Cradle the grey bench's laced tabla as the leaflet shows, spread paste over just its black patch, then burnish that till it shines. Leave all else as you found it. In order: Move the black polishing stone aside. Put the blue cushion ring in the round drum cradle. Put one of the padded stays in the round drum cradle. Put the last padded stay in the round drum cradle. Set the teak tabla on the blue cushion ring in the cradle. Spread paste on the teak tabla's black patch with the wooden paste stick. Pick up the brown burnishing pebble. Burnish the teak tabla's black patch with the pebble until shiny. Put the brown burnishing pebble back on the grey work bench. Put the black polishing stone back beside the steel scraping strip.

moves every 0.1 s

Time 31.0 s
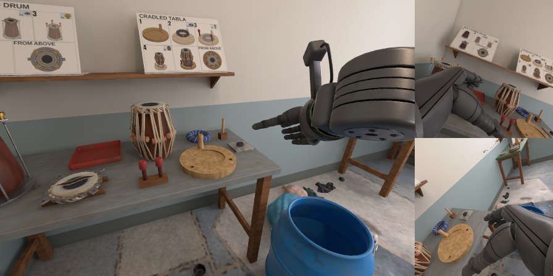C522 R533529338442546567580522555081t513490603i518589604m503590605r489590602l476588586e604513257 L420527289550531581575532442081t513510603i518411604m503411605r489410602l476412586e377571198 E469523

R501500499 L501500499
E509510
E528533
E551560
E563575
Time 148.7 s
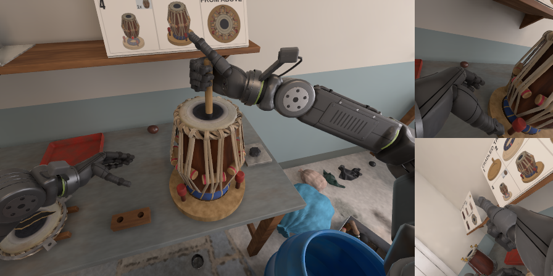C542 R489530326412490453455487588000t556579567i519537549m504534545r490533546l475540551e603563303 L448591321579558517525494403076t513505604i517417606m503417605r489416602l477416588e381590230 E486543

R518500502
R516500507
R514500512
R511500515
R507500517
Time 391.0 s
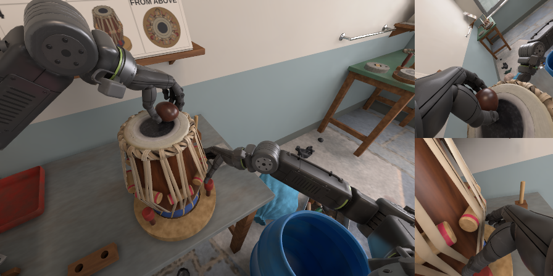C542 R493609336424557469462500593081t513490603i518590604m503590605r490590602l476588586e598597287 L477553331510599509430513430042t513487604i518434605m503432605r489437601l477437592e399554282 E486543

L457502457
L455502455
L479502478
L510502510
L537502535
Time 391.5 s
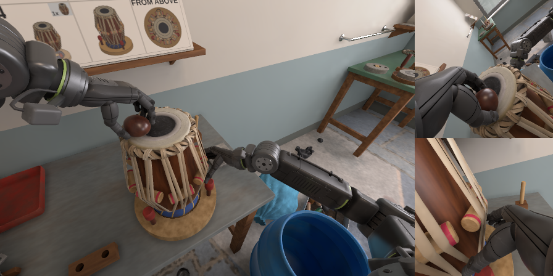C542 R494609336424557469462500593081t513490603i518590604m503590605r490590602l476588586e599597288 L466553320510599511430515430042t513487604i518434605m503432605r489437601l477437592e390556273 E486543

L548502546
L538503534
L518503515
L491502489
L469502470
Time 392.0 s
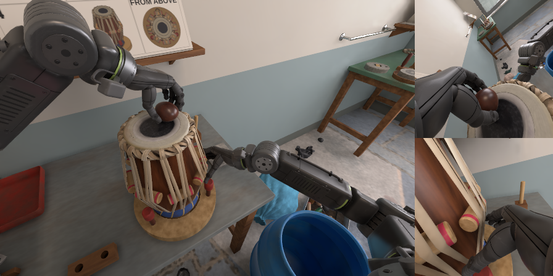C542 R493609336424557469462500593081t513490603i518590604m503590605r490590602l476588586e598597287 L477553330510599510430514430042t513487604i518433605m503432605r489437601l477437592e399554282 E486543

L457502457
L454502454
L478502477
L510502509
L537502536
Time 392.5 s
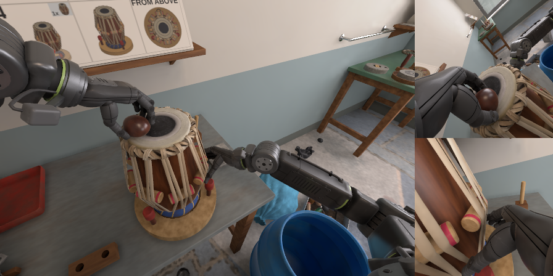C542 R494609336424557469462500593081t513490603i518590604m503590605r490590602l476588586e599597288 L466553320510599511430515430042t513487604i518434605m503432605r489437601l477437592e390556273 E486543

L548502546
L538503535
L519502516t500467490r501504500
L492502490
L470502470
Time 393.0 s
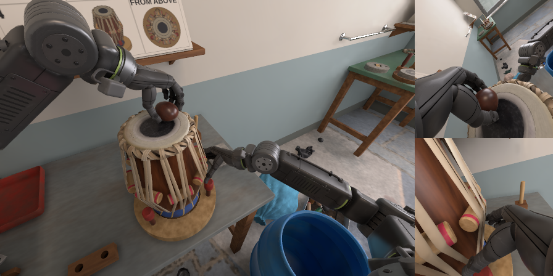C542 R493609336424557469462500593081t513490603i518590604m503590605r490590602l476588586e598597287 L477553331510599510430514430042t513487604i518433605m503431605r490436602l477437592e400554282 E486543

L456502457
L453502454
L477502477
L510502509
L537502535
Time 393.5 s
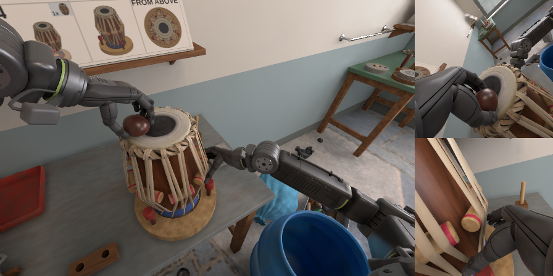C542 R494609336424557469462500593081t513490603i518590604m503590605r490590602l476588586e599597288 L464553319510599511430515430042t512487604i518434605m503431605r490436602l477437592e389556272 E486543

L549502546
L539503535
L520502516
L492502491t503467490i498516497r501505499
L470502470
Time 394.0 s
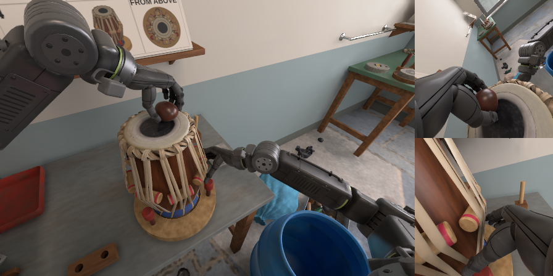C542 R493609336424557469462500593081t513490603i518590604m503590605r490590602l476588586e598597287 L477553331510599510430514430042t512487604i518434605m503431605r490436602l477437592e400554282 E486543

L456502457
L453502453
L478501477
L510502508
L524502522
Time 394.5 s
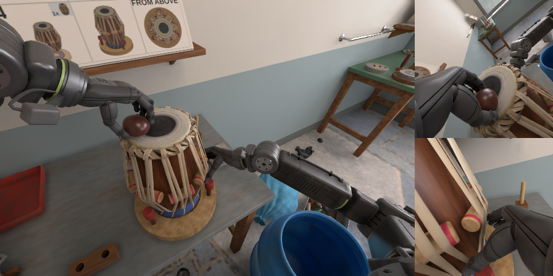C542 R494609336424557469462500593081t513490603i518590604m503590605r490590602l476588586e599597288 L465553320510599511430515430042t513487604i517433605m503432605r490437602l477437592e390556273 E486543

L520502518
hold
hold
hold
L500501500e498495498
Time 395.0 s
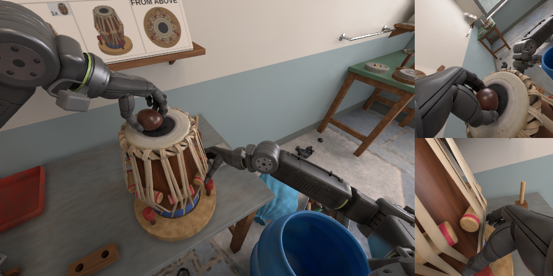C542 R494609336424557469462500593081t513490603i518590604m503590605r490590602l476588586e598597288 L470553324510599510430514430042t513487604i517433605m503432605r490437602l477437592e393555276 E486543

L501500500t500475494i500513498m501509498r501504499e498493498
Lt500491499i500504500m500503500r500501500e496493497
Lt500501500i500499500m500499500r500499500l500499500
Lt500501500i499498500r500498500l500498500
Lt500501500i499498500m500498500r500498500l500497500
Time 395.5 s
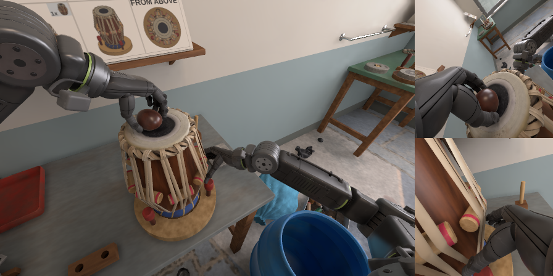C542 R494609336424557469462500593081t513490603i518590604m503590605r490590602l476588586e598597288 L470554324510599510430514430046t514490604i517432605m503431605r490436602l477436592e392553275 E486543

Lt500501500i500497500m500497500r500497500l500497500
Lt500505500i500495500m500494500r500493500l500493500
Lt499508500i501495500r500492500l500491500
Lt499505500i501498500m500498500
Lt499501500m500501500
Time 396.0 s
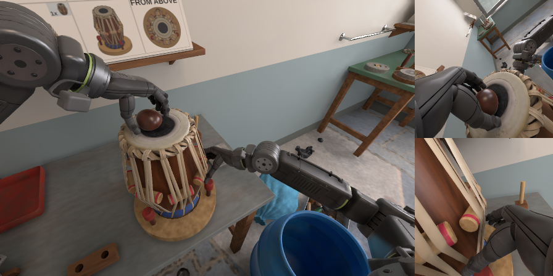C542 R494609336424557469462500593081t513490603i518590604m503590605r490590602l476588586e598597287 L470554324510599510430514430058t513496605i517427605m503425605r490428602l477426592e392553275 E486543

hold
hold
Lt500499500
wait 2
L498498499
L497497500e497496497
hold
L499498500
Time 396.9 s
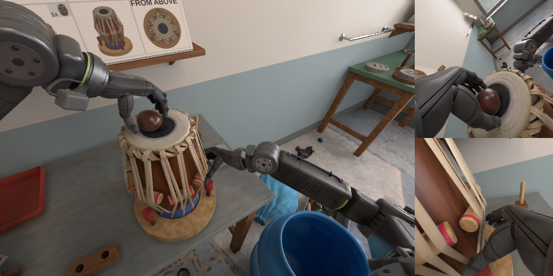C542 R494610336424557469462500593081t513490603i518590604m503590605r490590602l476588586e598598287 L469554324510599510430514430056t513495605i517427605m503426606r490427602l477425592e392552275 E486543

hold
hold
hold
Lt500495500i500505500m500505500r500505500l500505500
hold
Lt500495500i500505500m500505500r500505500l500505500
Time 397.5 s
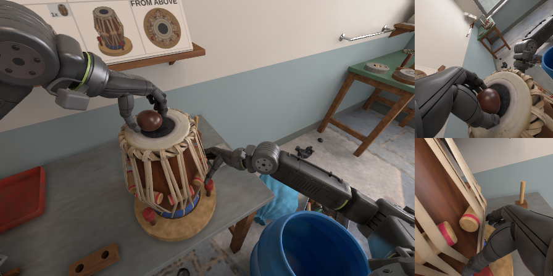C542 R494610336424557469462500593081t513490603i518590604m503590605r490590602l476588586e598598287 L469553324510599510430514430048t513491605i517431605m503431606r490431602l477430592e392552275 E486543

Lt500496500i500505500m500505500r500505500l500505500
Lt500496500i500505500m500505500r500505500l500505500
Lt500499500i500501500m500501500r500505500
Lt501487498i500506499m500503499
Lt502474495i500512498m500506498
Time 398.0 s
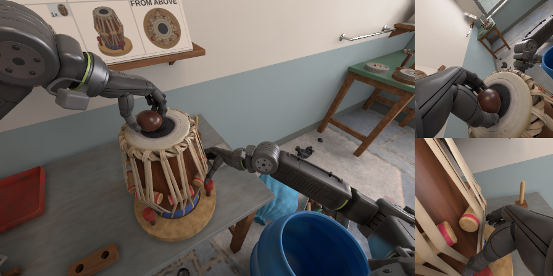C542 R494610336424557469462500593081t513490603i518590604m503590605r490590602l476588586e598597287 L469553324510599510430514430044t513489604i518433605m503432606r490437602l477435592e392552275 E486543

Lt503466491i500517497m501509498
hold
Lt502467490i499520496m501513497r500503500l500503500
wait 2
Lr500504499
hold
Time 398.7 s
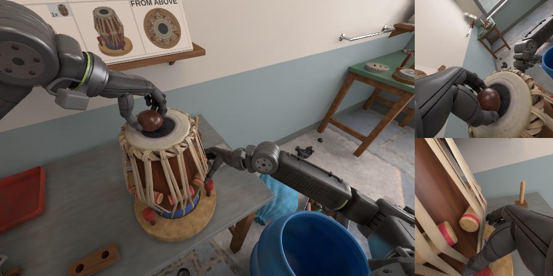C542 R494610336424557469462500593081t513490603i518590604m503590605r490590602l476588586e598598287 L469553324510599510430514430042t513487604i518433605m503432606r489439602l477438592e392552275 E486543

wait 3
L501500499
hold
hold
L500501499
hold
L500502499
hold
L509503508
L526502523
L532502528
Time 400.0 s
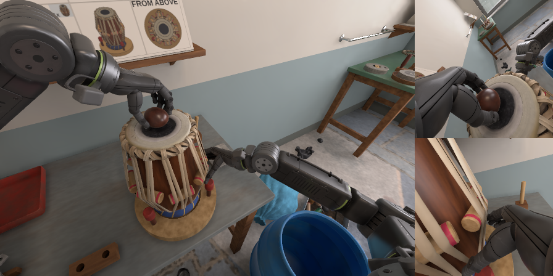C542 R494610336424557469462500593081t513490603i518590604m503590605r490590602l476588586e599598288 L474554329510599510430514430042t513488604i518434605m503433605r489439602l477438592e395552278 E486543

L523503520
L500503499
L476503476
L460502460
L452502453
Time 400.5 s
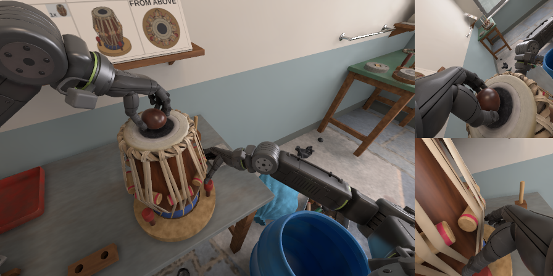C542 R493610336424557469462500593081t513490603i518590604m503590605r490590602l476588586e598597287 L469553324510599511430515430042t513487604i518433605m503432605r489439602l477438592e393552276 E486543

L467502468
L499502499
L529502529t501468490r501503500
L547502545
L543503540
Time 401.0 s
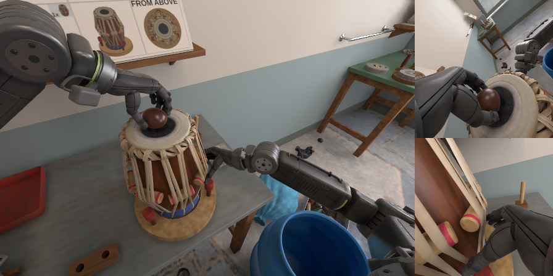C542 R493610336424557469462500593081t513490603i518590604m503590605r490590602l476588586e598598287 L473554329510599509430514430042t513488604i518433605m503433605r490439602l477438592e394552277 E486543

hold
L499502497
L475502475501500499500
L459502461
L452502454
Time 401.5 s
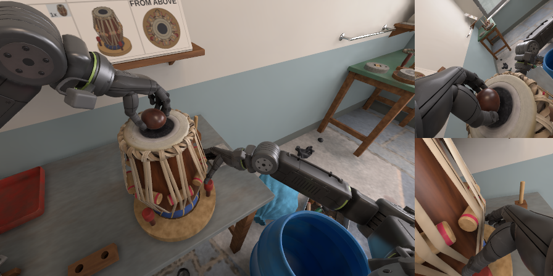C542 R493610336424557469462500593081t513490603i518590604m503590605r490590602l476588586e598597287 L469553324511599511430515430042t513487604i518433605m503433605r490439602l477438592e393553276 E486543

L468503469
L499503499
L529502528
L546502545
L543503541
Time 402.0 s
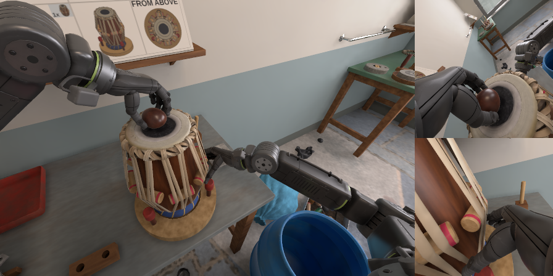C542 R494610336424557469462500593081t513490603i518590604m503590605r490590602l476588586e598598288 L473554329511599509430514430042t513488604i518434605m503433605r490439602l477438592e394553277 E486543

hold
L501503498
L476503475
L460502460
L452502453
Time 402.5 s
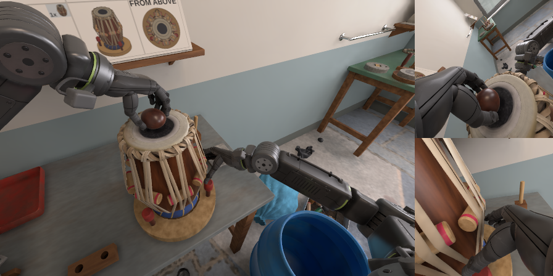C542 R493610336424557469462500593081t513490603i518590604m503590605r490590602l476588586e598597287 L471554326511599510430515430042t513488604i518434605m503433605r490438602l477438592e393554276 E486543

L467502468
L499502499
L529502529
L547503545r501504499
L543503540
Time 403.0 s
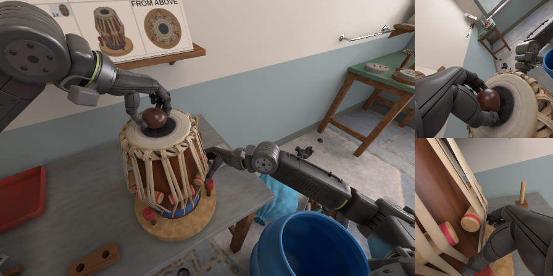C542 R494610336424557469462500593081t513490603i518590604m503590605r490590602l476588586e598598288 L473554329511599509430514430042t513488604i518434605m503433605r490439602l477438592e394554278 E486543

hold
L500502499
L476502476
L460502461
L452502453
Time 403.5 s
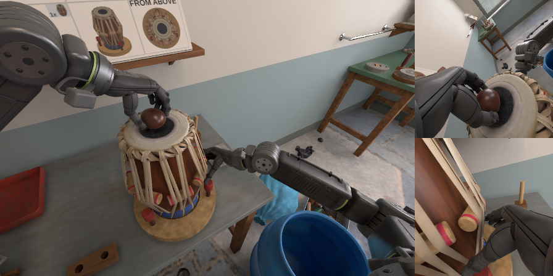C542 R493610336424557469462500593081t513490603i518590604m503590605r490590602l476588586e598597287 L469553324511599511430515430042t513488604i518434605m503433605r490439602l477438592e393554277 E486543

L468502468
L499502499
L529502529
L546502545
L542503540
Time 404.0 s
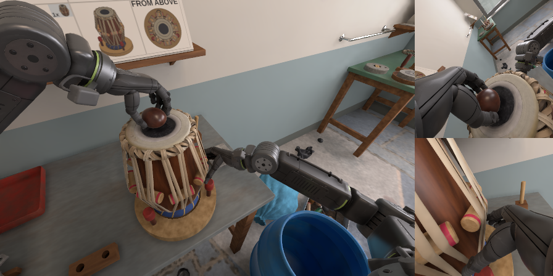C542 R494610336424557469462500593081t513490603i518590604m503590605r490590602l476588586e598598288 L473554329511599509430514430042t513488604i518434605m503433605r490439602l477438592e395554278 E486543

hold
L500503498
L476502475
L460502461
L452503454
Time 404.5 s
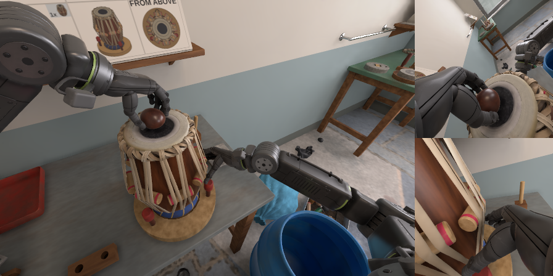C542 R493610336424557469462500593081t513490603i518590604m503590605r490590602l476588586e598597287 L469554324511599511430515430042t513488604i518434605m503433605r490439602l477438592e393555277 E486543

L469503469
L500502500
L530502529
L546503545
L542503539
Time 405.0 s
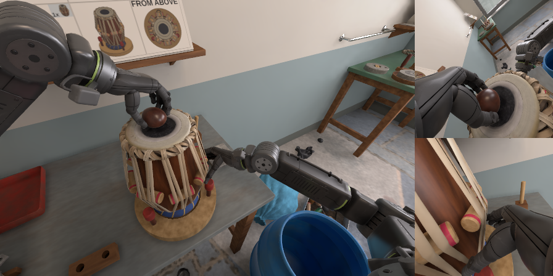C542 R494610336424557469462500593081t513490603i518590604m503590605r490590602l476588586e598598288 L471554327511599510430514430042t513488604i518434605m503433605r490439602l477438592e395555278 E486543

hold
L499502497
L475502475t503466491m500511498
L460502461
L453503454
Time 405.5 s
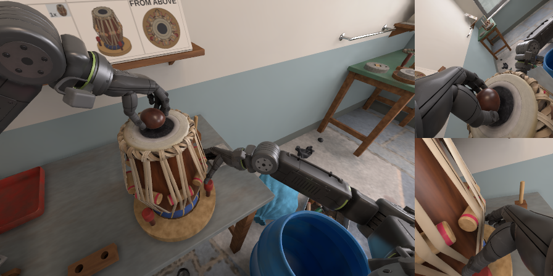C542 R493610336424557469462500593081t513490603i518590604m503590605r490590602l476588586e598597287 L468553324511599511430515430042t514487604i518433605m503432606r490439602l477438592e394555277 E486543

L470503470
L501503501
L521503521
L522503521
hold
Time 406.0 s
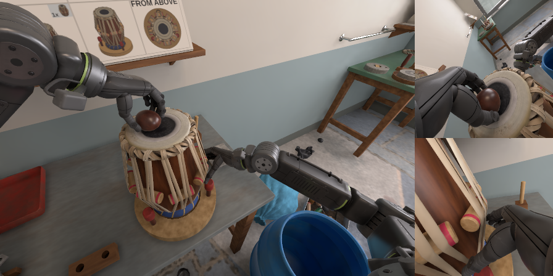C542 R493610336424557469462500593081t513490603i518590604m503590605r490590602l476588586e598598288 L469554325510599510430514430042t514488605i518434605m503433606r490439602l477438592e393556276 E486543

hold
hold
hold
L510503509t501466490
L525503525500500501500
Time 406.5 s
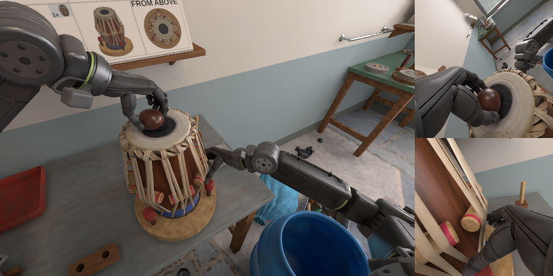C542 R494610336424557469462500593081t513490603i518590604m503590605r490590602l476588586e598598288 L471554327510599510430514430042t514488605i518434605m503433606r490439602l477438592e394556278 E486543

L531503530
L522503521
L500503498
L476503475
L460503460
